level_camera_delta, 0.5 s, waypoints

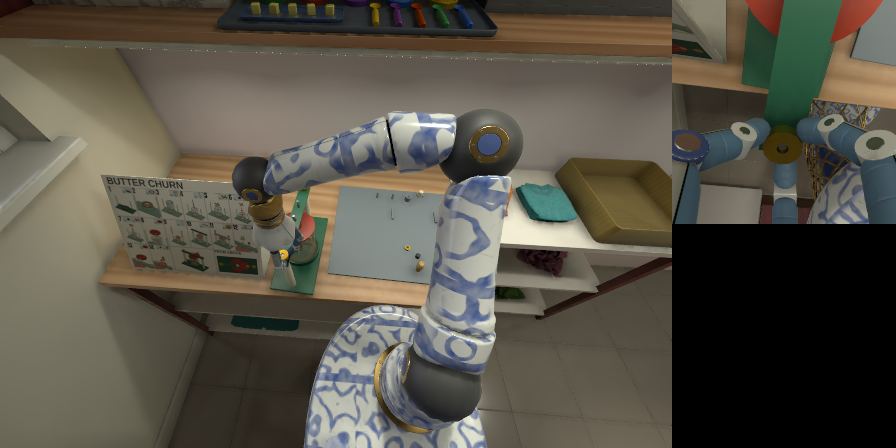R -129 545 297, 0 100 -1, 89 0 -45, 23, tips 0 -20 146, 17 9 146, -16 10 146. Base. Camera 737, 0 81 58, 100 0 0

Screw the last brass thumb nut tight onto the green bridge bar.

R499500500500616500484t500507498i491497496m509493495
